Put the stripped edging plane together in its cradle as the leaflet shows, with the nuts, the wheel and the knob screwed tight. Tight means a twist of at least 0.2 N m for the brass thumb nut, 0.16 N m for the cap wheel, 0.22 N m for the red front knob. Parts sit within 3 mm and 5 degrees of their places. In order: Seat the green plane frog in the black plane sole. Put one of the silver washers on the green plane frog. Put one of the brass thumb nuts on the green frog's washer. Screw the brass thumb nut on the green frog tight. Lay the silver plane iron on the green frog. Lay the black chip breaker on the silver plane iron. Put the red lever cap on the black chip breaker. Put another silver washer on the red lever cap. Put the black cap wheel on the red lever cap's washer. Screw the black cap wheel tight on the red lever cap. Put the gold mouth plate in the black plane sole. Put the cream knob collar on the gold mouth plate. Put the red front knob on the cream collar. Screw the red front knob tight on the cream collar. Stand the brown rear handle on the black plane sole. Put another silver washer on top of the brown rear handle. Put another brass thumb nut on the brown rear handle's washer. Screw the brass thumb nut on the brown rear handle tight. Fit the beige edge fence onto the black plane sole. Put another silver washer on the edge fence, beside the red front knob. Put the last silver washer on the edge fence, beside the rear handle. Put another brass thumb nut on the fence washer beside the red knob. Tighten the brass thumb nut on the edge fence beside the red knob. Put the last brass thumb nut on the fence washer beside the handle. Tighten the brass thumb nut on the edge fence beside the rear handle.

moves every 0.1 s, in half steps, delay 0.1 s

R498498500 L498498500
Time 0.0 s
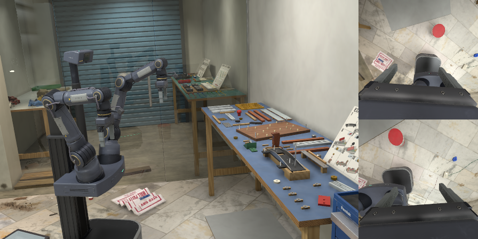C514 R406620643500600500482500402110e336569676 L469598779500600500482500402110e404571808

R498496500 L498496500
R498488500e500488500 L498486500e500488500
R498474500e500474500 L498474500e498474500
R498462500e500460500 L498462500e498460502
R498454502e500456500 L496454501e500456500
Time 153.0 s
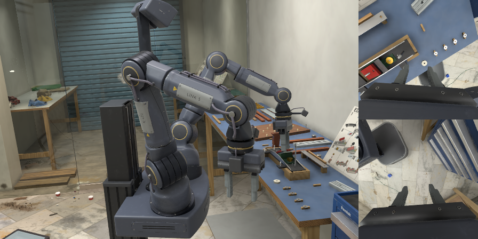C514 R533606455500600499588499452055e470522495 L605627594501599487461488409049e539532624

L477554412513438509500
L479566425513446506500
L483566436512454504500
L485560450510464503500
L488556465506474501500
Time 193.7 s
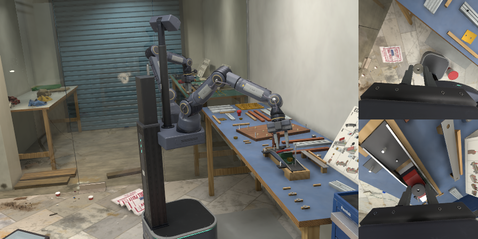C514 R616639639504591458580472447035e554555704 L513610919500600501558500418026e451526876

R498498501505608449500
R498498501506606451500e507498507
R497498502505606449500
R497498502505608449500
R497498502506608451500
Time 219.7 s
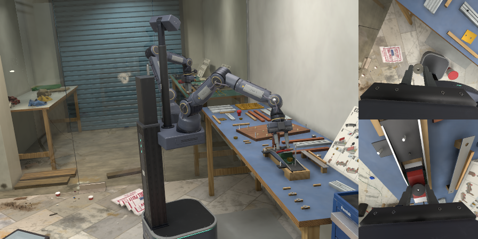C514 R616640639504591458597487482034e552557702 L513610919500600501558500418026e451526876

R498500501504602452494e507496507
R498500501505600453500
R498500501506602451500
R498498501505600453500
R498498501505600453500
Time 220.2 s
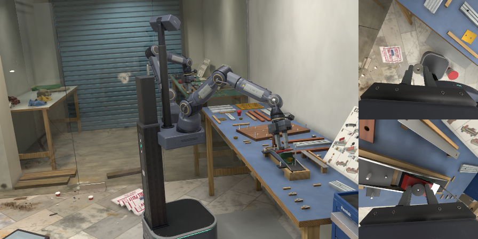C514 R616640639504591458526458413034e554555705 L513610919500600501558500418026e451526876

R498498501505600453500
R498498501506602451500
R498498501505602453500
R498498501505602453500
R498498501506604451500
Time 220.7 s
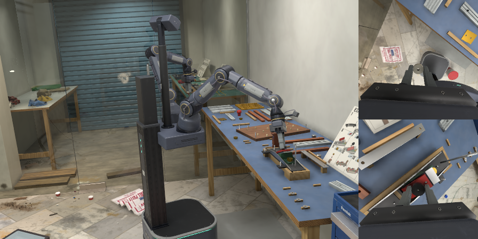C514 R616640639504591458433471431034e558555709 L513610919500600501558500418026e451526876

R498498501506604451500e508498509
R498498501504602452500
R498498501505600453500
R498498501500500500500
hold
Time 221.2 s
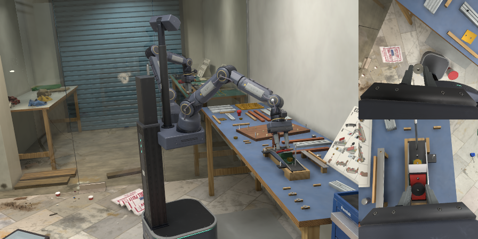C514 R616640639504591458402495480035e560554711 L513610919500600501558500418026e451526876

hold
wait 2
R497498499499502498492
R498498501500514493500
R498498501500526486500
R498498501502534482500
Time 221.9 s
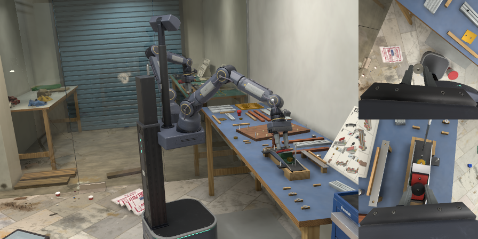C514 R616640639504591458404492473033e560554711 L513610919500600501558500418026e451526876

R498498501502534482500
R497498499502524489500
hold
hold
hold
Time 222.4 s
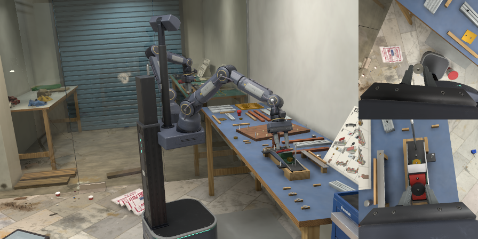C514 R616640639505591458401501490034e560554711 L513610919500600501558500418026e451526876

hold
hold
hold
hold
R497498499499502498515
R497498499499502498507
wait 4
R496490505
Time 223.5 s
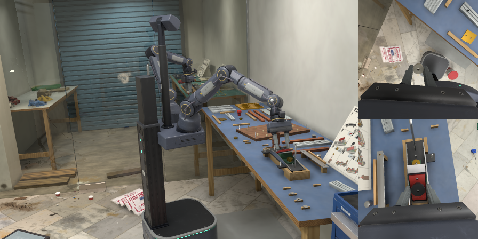C514 R616640638505591458400501491041e560554712 L513610919500600501558500418026e451526876

R496476512
R492468536501496502500
R488470565503490505500
R483474595503484508540
R480476616505478511500
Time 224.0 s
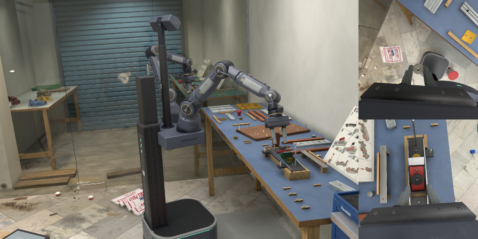C514 R614634650505591459401498485041e556545718 L513610919500600501558500418026e451526876

R476478632506474513500
R474478632508474512500
R475480631507476510500
R476480635507476510500
R476482632506474513500
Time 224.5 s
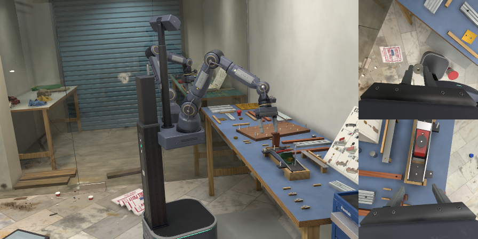C514 R607628687505594465409490461081e544532728 L513610919500600501558500418026e451526876

R475484633508474512500
R476488632507474510500
R476492635507474510500
R478496634507474510500
R477500637507474510500
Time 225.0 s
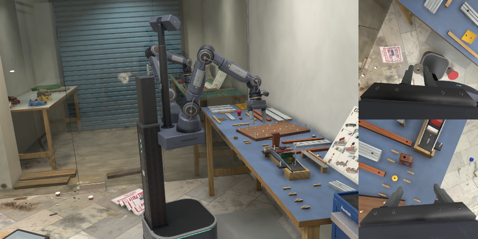C514 R602626718504595470420485442081e535527733 L513610919500600501558500418026e451526876

R478500634508474509500
R476500632508472509500
R476500635508472509500e514502507
R475500638507472507500e525504510
R476500635507474507500e531506515
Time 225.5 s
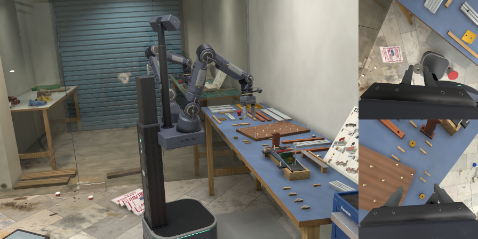C514 R597626752503597476437484424081e537527735 L513610919500600501558500418026e451526876

R476500635507472507500
R476502632507474507500
R476500635507474507500
R476500632509474506500
R476500632508472505500
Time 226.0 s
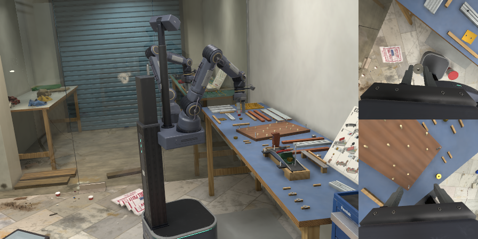C514 R591626786502598482458485411081e547529744 L513610919500600501558500418026e451526876

R476502632508472505500
R477502632508472505500
R476506632508472505500
R475512631508472505500
R476522628508474505500e546538582
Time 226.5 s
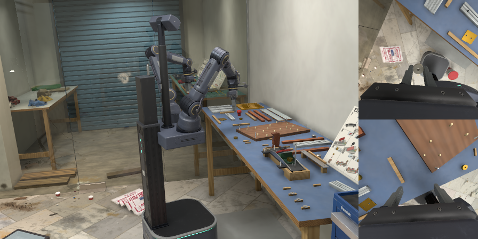C514 R585628820502599488482489402081e559534762 L513610919500600501558500418026e451526876

R478532627507474503500e545544588
R479542626508474502500
R479542621508474502500
R477544622508474502500
R478544624508474502500
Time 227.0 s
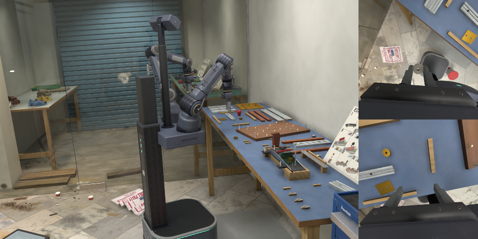C514 R579638853501600494505494400081e568547786 L513610919500600501558500418026e451526876

R480542620507474500500
R483538609507476500500e501566585
R485538594507480500500
R490538566506486501500
R495536539504492499500
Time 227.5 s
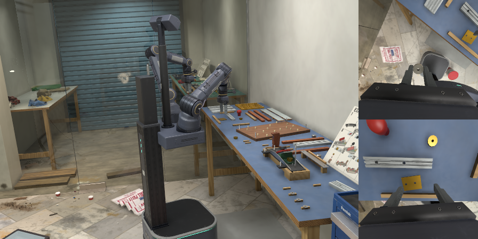C514 R575649879500600498524499403081e567562807 L513610920500600501558500418026e451526876

R499530517503496498500
R499518503
R499508498
hold
hold
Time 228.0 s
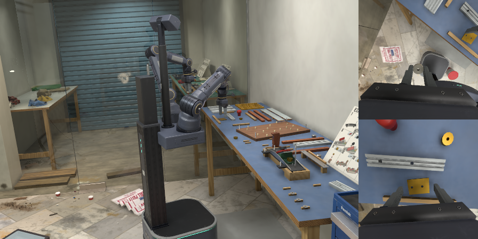C514 R575653882501600500525500403081e567565809 L513610920500600500558500418026e451526876

hold
hold
hold
R501498497
R501498494
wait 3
R495508496
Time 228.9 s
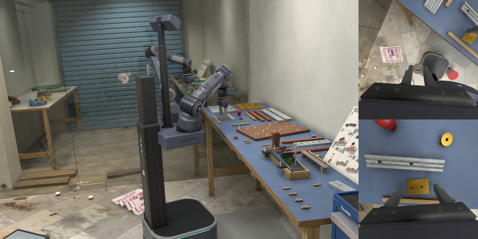C514 R575653881501600500525500403081e567565809 L513610920500600501558500418026e451526876

R491516497501498502500
R490524495
R492526495
R495522496
R496514498
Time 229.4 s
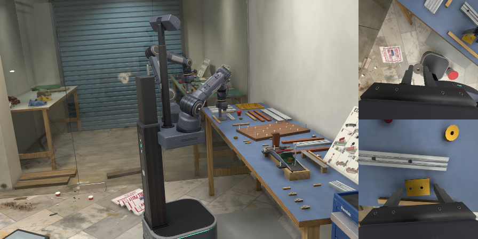C514 R573659881500600500526500404081e568567810 L513610920500600501558500418026e451526876

R498506497
hold
hold
R501500497500500500460
R501500497500500500460
R501500497500500500460
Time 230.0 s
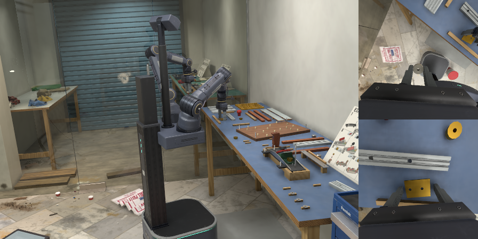C514 R573660881500600500526500403073e568567810 L512610920500600501558500418026e451526876

R499500498500500500460
R499500498500500500490
R499500498500500500490
R499500498500500500490
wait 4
R498482497
R497466492
R496454472500510500500
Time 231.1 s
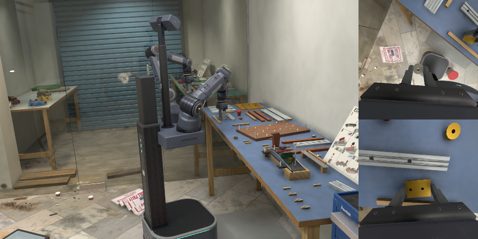C514 R573657880500600500526500403065e568566809 L513610920500600500558500418026e451526876

R493454445500520500500
R488454412500534500500e504434426
R484456388500542500500
R482454373500548500500
R480454370499548503500
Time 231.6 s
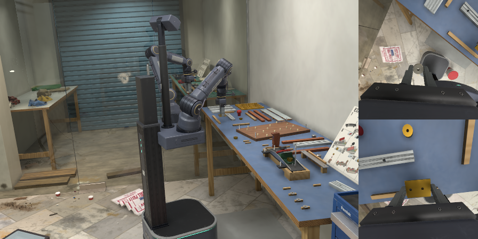C514 R570646858500600500497500400065e566548790 L513610919500600500558500418026e451526876

R481454369499550503500
R482456371498550501500
R485456367498550501500e451440389
R485458367498550501500e443450387
R495468367498552501500e437460393
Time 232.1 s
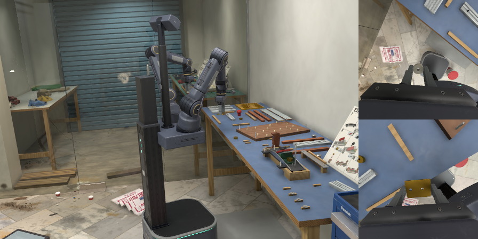C514 R566634822499600500451500413065e555531762 L513610919500600500558500418026e451526876

R504478364500556500500
R515490366500558500500
R523496363498560501500
R524498365498558501500
R525498362497558499500
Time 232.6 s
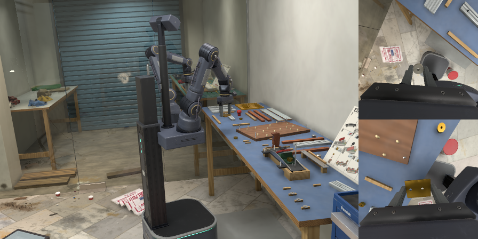C514 R571633788499600501414500448065e537526740 L513610919500600500558500418026e451526876

R524498365497558499500
R525498367499558498500
R524498365499558498500
R524498365497558499500
R525498367498558501500
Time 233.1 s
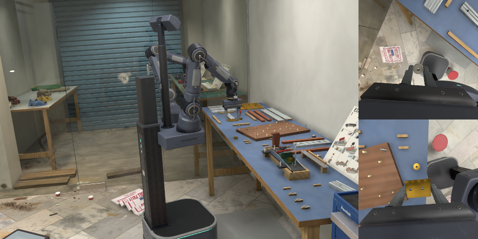C514 R576633758500600500400500492065e521524732 L512610919500600501558500418026e451526876

R527498363498558501500
R526498364497556499500
R526498364497558499500
R530500363499558498500
R535500363499560498500
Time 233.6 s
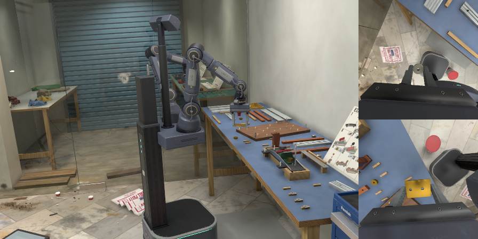C514 R583633720500600501412499547065e523525732 L512610919500600501558500418026e451526876

R542502367497560499500
R551506373497558499500
R562508379498558501500
R568510381497558499500
R570510385499558498500
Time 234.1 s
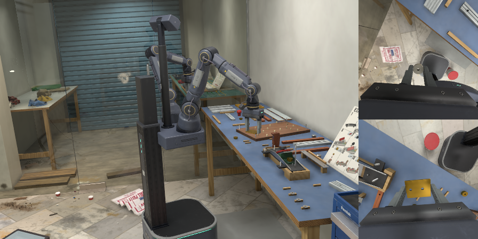C514 R598635689499600500447499585065e544532729 L513610919500600501558500418026e451526876

R568510389499556498500e585564461
R564508396499550498500
R556508411499544498500
R543510431499534498500
R531514449497526499500
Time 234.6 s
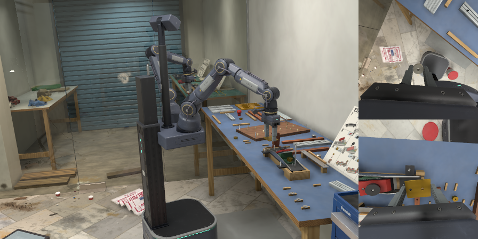C514 R611637667499600501482499598065e562549719 L513610919500600501558500418026e451526876

R517518472497514499500
R507518488499506498500
R499512498
R498502501500500500500
R498498501
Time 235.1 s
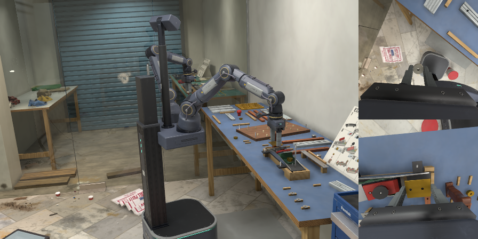C514 R614641663500600500489500599065e565553717 L513610919500600501558500418026e451526876

hold
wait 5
R495496503
hold
hold
hold
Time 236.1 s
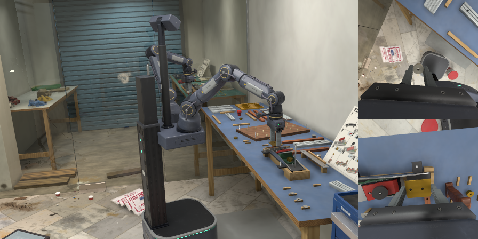C514 R614641664499600500489500599065e565553717 L513610919500600501558500418026e451526876

R498498501
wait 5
R496500501500502500500
R496504501
R496508501500502500500
R496508501
R497506502
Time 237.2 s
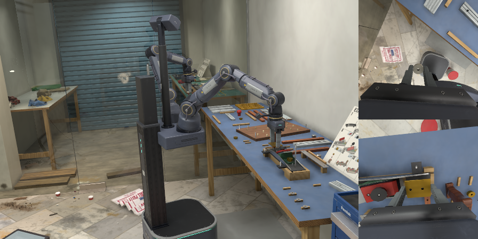C514 R613643664499600500490500599065e565554717 L513610919500600501558500418026e451526876

R498506501
R498508501
R498510501
R497508499
R497508499
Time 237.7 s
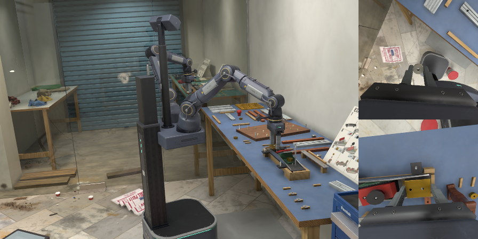C514 R613645664499600500490500599065e566555717 L513610919500600501558500418026e451526876

R497508499
R498510501
R498510501
R498510501
R497508499
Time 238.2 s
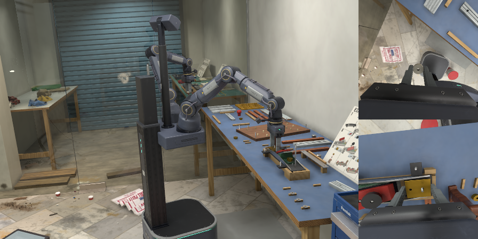C514 R613649664499600500490500599065e567556717 L513610919500600501558500418026e451526876

R496506501
R497504502
R498500501
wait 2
R498498501500500500514
R498498501500500500505
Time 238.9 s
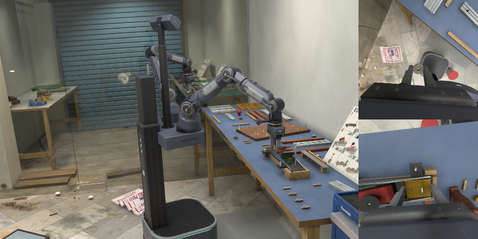C514 R613650664499600500490500599065e567556716 L513610919500600501558500418026e451526876

hold
hold
R497490499
R497476499
R494458509500498500500
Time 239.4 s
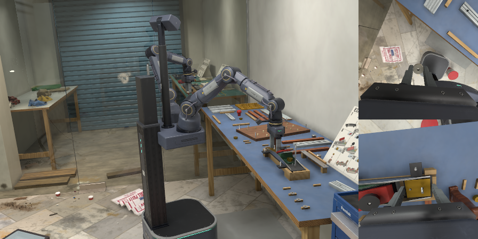C514 R613647664499600500490500599070e567556717 L513610919500600501558500418026e451526876

R485448529500494500500
R472450556500486500500
R459460587500478500500
R447470609500472500500
R443476618502470499500
